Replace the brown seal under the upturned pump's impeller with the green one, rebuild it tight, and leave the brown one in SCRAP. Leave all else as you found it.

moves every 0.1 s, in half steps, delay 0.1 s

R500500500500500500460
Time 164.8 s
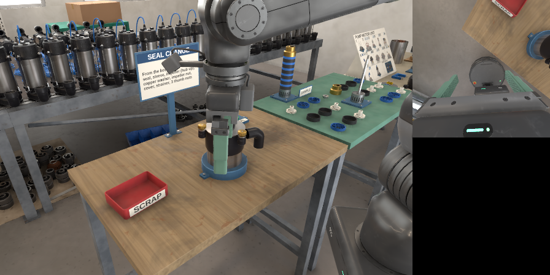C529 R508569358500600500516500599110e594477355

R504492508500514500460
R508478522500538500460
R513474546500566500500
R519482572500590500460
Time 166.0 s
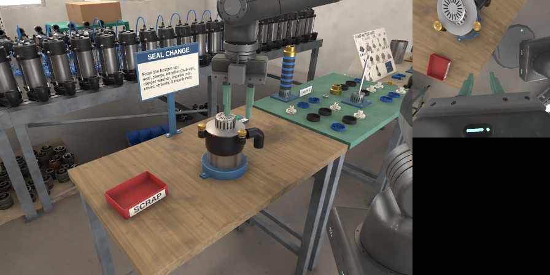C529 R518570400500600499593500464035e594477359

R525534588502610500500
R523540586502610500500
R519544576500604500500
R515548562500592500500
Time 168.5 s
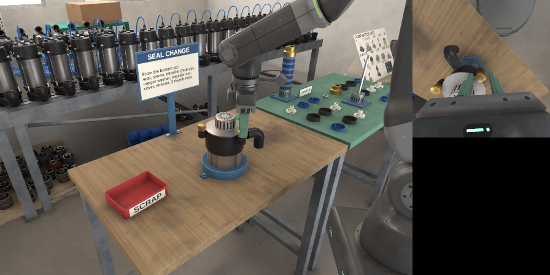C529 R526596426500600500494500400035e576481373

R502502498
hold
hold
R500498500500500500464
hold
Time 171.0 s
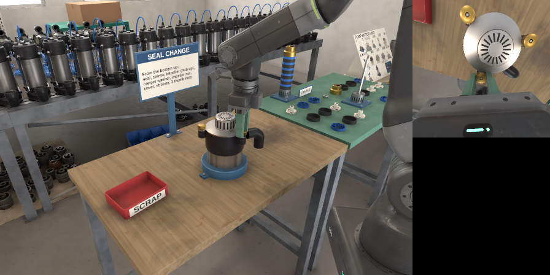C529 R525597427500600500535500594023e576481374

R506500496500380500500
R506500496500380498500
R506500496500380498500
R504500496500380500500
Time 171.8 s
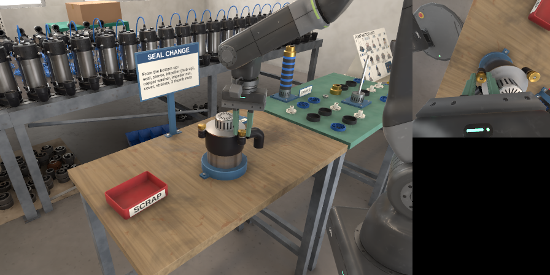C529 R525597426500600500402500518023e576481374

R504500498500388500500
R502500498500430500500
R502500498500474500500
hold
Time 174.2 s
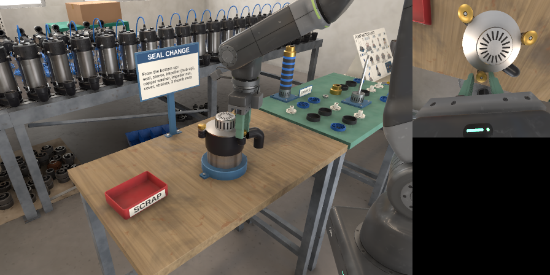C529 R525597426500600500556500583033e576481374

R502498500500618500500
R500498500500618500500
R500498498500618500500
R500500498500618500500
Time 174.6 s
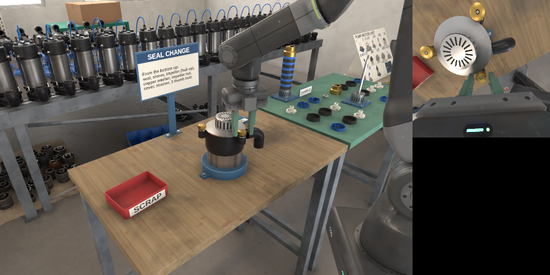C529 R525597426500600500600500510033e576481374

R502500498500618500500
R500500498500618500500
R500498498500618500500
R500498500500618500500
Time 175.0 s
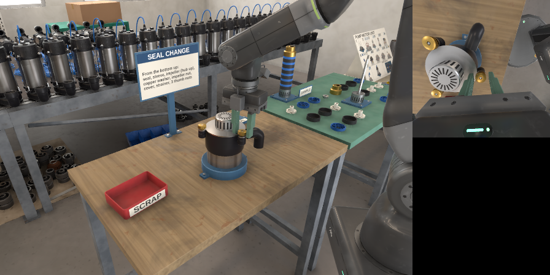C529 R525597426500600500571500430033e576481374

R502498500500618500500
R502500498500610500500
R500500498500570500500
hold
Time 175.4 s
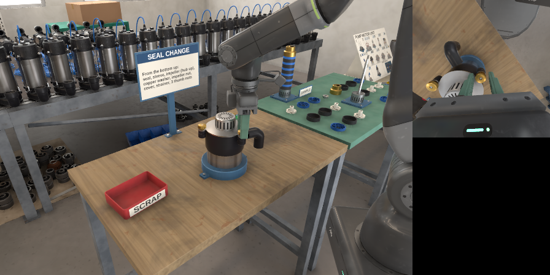C529 R525597426500600499498499400033e576481374

R500498500502504500500
hold
hold
R502500498500500500466
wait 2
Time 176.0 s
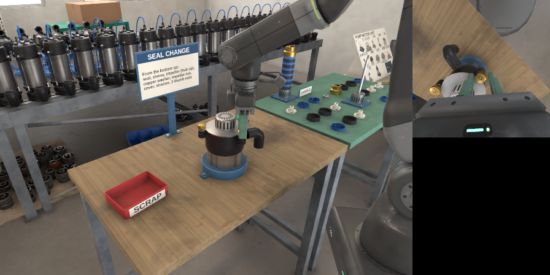C529 R525597426500600500493500400033e576481374

hold
hold
hold
R500498496500492500500
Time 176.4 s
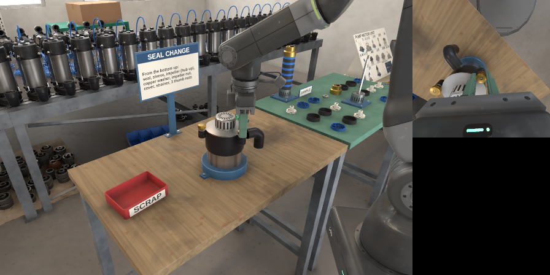C529 R525597427500600500493500400022e576481374

R500498496500450500500
R500498496500406500500
R500498496500386500500
R500498496500382500500
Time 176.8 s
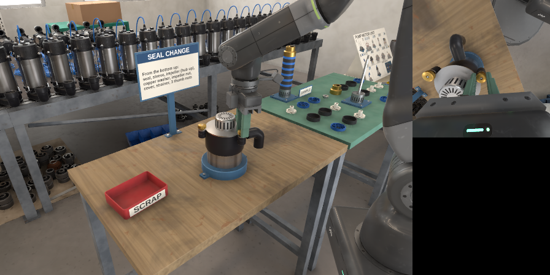C529 R525597427500600500538500407022e576481374

R500498496500380500500
R502498496500380500500
R502498496500380500500
R502498496500382500500
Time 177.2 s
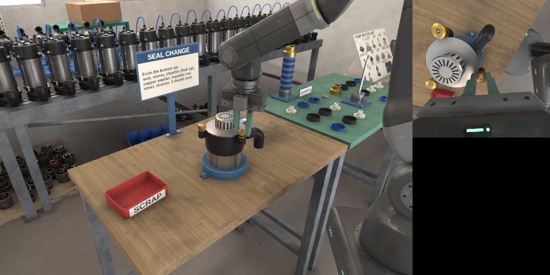C529 R525597427500600500595500469022e576481374

R502498496500382500500
R502498496500380500500
R502498496500380500500
R502498496500380500500
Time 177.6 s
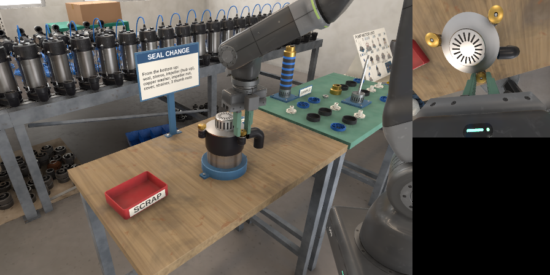C529 R525597427500600500585500553022e576481374

R502498496500380500500
R502498496500380500500
R502498496500380500500
R502498496500382500500
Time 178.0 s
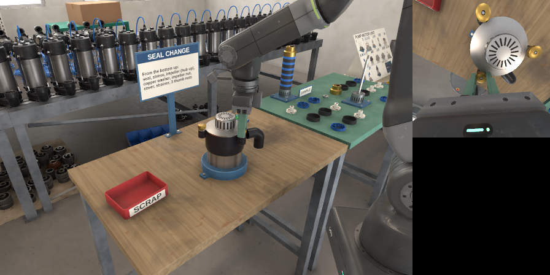C529 R525597427500600500514500599022e576481374

R502498496500382500500
R502498496500380500500
R502498496500380500500
R502498498500380500500
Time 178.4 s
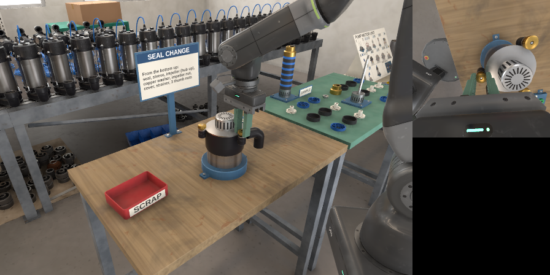C529 R525597426500600500433500574022e576481374

R502498498500380500500
R502498498500380500500
R502498498500382500500
R502498498500390500500
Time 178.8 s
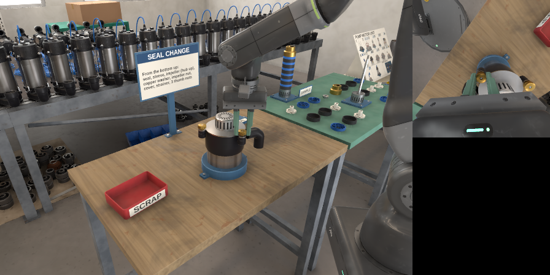C529 R525597426500600500400500495022e576481374

R502498498500430500500
hold
hold
hold
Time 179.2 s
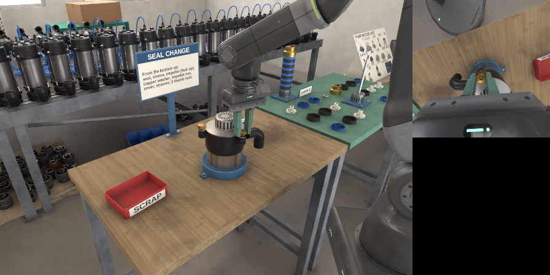C529 R525597426500600500411500455022e576481374

R502498498500500500511
hold
hold
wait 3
R500500498500526500500
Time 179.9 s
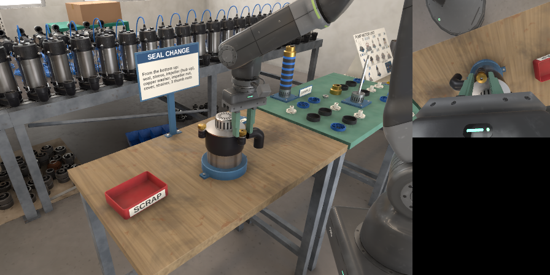C529 R525597426500600500411500455033e576481374

R500500498500572500500
R500500498500606500500
R500498500500616500500
R502498500500618500500
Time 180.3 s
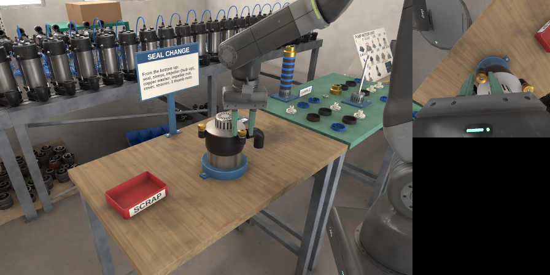C529 R525597426500600500401500510033e576481374

R502498498500618500500
R500500498500618500500
R500500498500618500500
R500500500500618498500
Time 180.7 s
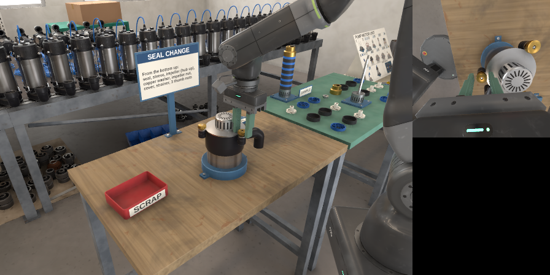C529 R525597426500600500444500583033e576481374

R502498498500618498500
R502498498500618500500
R502498498500618500500
R500500500500618500500
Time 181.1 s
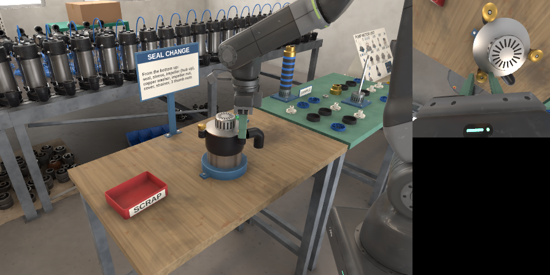C529 R525597426500600500527500596033e576481374

R500500500500618500500
R500498498500618500500
R502498498500618500500
R500500498500618500500
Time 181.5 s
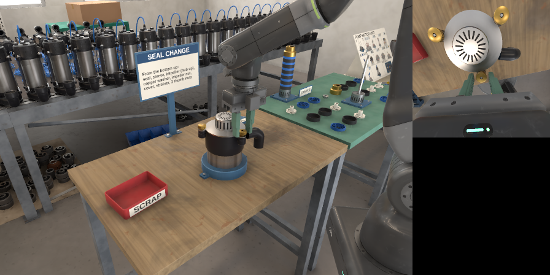C529 R525597426500600500591500541033e576481374

R500500500500618500500
R500498500500618500500
R502498498500618500500
R502498498500618500500
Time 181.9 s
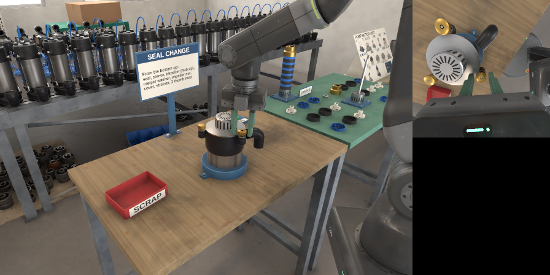C529 R525597426500600500590500456033e576481374

R502500498500616500500
R500500500500616500500
R500500500500618500500
R500498498500592500500
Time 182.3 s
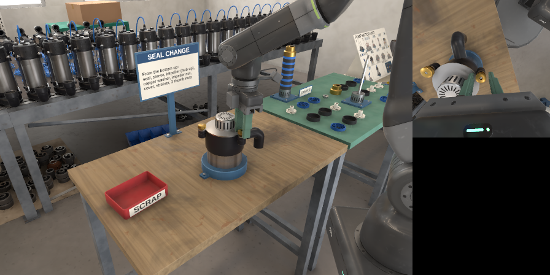C529 R525597426500600499525500403033e576481374

R502498498500546500500
hold
hold
hold
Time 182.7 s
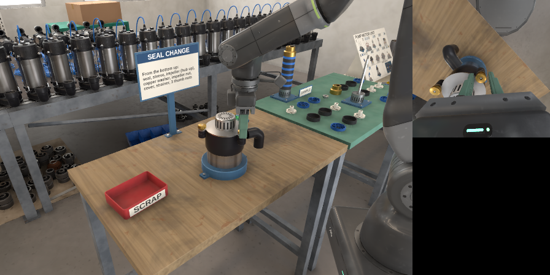C529 R525597426500600499494499400033e576481374

R500500498502500500467
hold
R500498498500500500500
hold
hold
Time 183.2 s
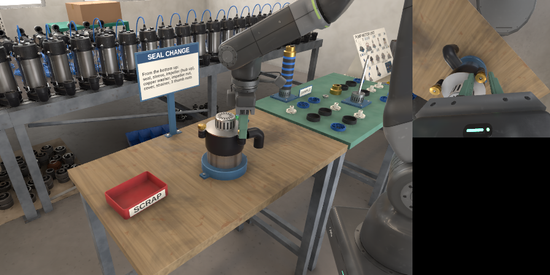C529 R525597426500600500494500400033e576481374

hold
R502500498500474500500
R502500498500428500500
R502500498500394500500
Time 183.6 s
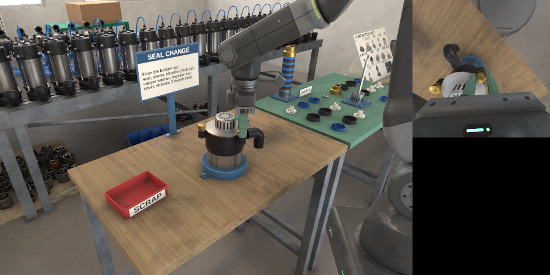C529 R525597427500600500501500400023e576481374

R502500498500384500500
R502500498500382500500
R502500498500382500500
R502500498500382500500
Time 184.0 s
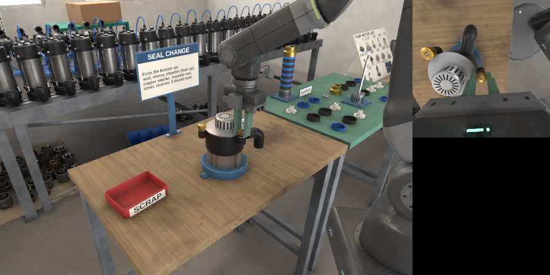C529 R525597427500600500574500432023e576481374

R502500498500382500500
R502500498500382500500
R502500498500382500500
R502500498500382500500
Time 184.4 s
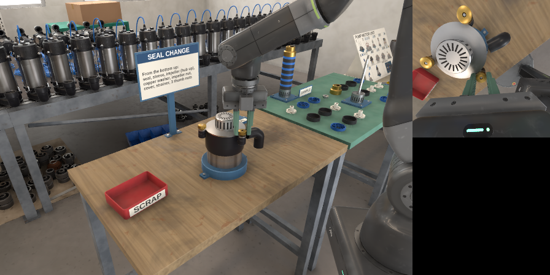C529 R525597426500600500599500513023e576481374

R502500498500382500500
R502500498500382500500
R500500498500382500500
R500500498500382500500
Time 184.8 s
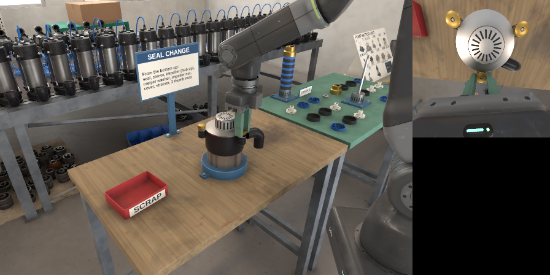C529 R525597427500600500554500584023e576481374

R500500498500382500500
R500500498500382500500
R500500498500382500500
R500500498500382500500
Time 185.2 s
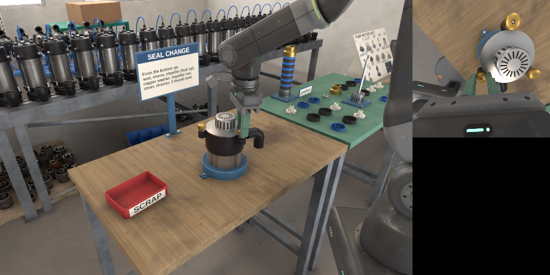C529 R525597427500600500470500595023e576481374

R502500496500382500500
R502500496500382500500
R502500496498382500500
R502500496500382500500
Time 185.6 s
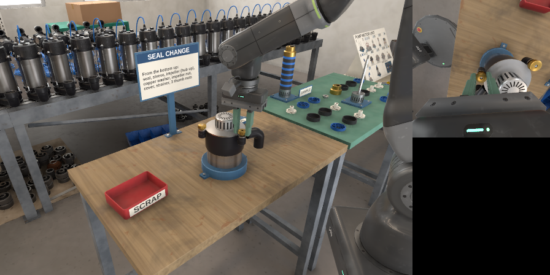C529 R525596427500600500408500539023e576481373

R502500496500382500500
R502500496500408500500
R502500496500454500500
hold
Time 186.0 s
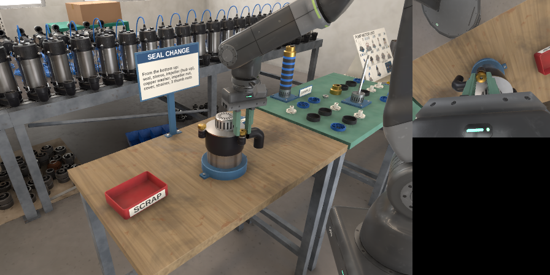C529 R525596427500600500408500460023e576481373

hold
R502498498500500500500
hold
hold
hold
R502498498500500500500
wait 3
R502498498500500500510
hold
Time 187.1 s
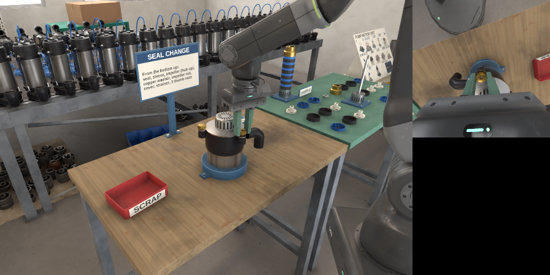C529 R525596427499600500411500455023e576481373

hold
hold
hold
R500500498500532500500
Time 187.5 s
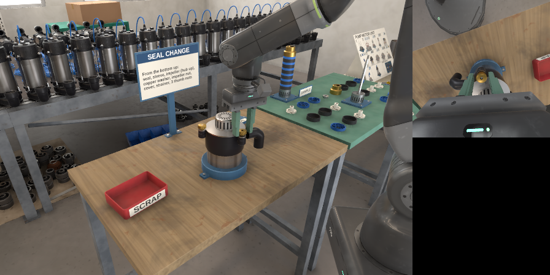C529 R525596427499600500411500455033e576481373

R500500498500578498500
R500500498500608498500
R500500498500618500500
R502500498500618502500
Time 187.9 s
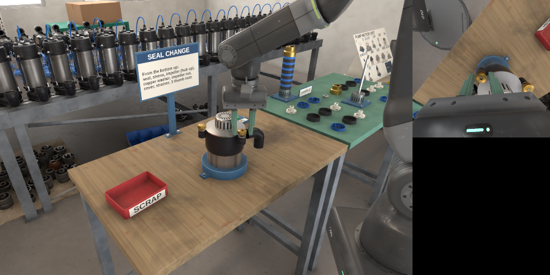C529 R525597426500600500401500512033e576481374

R502498498500618500500
R502498498500618500500
R500500500500618500500
R500500500500618500500
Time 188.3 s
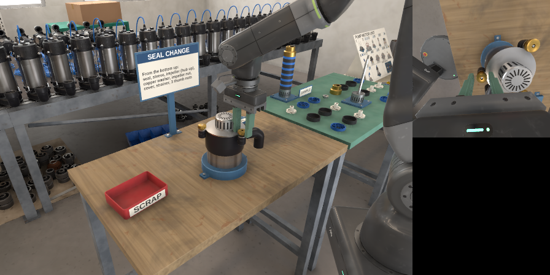C529 R525597426500600500446500584033e576481373

R500500498500618500500
R502498498500618500500
R502498498500618500500
R500498500500618500500
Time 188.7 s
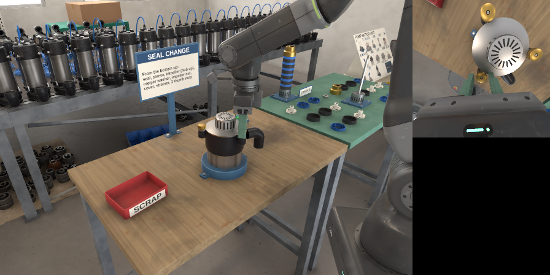C529 R525597426500600500529500596033e576481374

R500500498500618500500
R502500498500618500500
R502498498500618500500
R500498500500618500500
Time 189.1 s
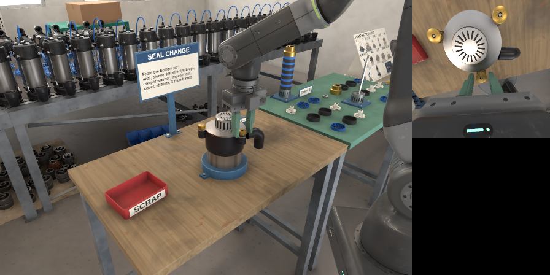C529 R525597426500600500592500539033e576481374

R500500500500618500500
R500500498500618500500
R502498498500618500500
R502498498500616500500
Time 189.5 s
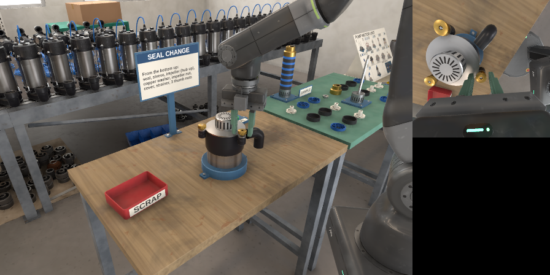C529 R525597426501600500589499454033e576481374

R500500500500618500500
R500500500502618500500
R500498498502618500500
R502498498500588500500
